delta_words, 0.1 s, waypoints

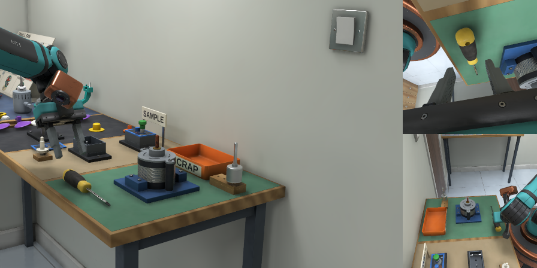R -297 360 1174, 34 85 -41, 77 0 64, 50. Camera 442, 1 25 97, 100 -4 0

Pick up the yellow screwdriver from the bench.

R right 2 down 46 near 1 ccw 1 close 6
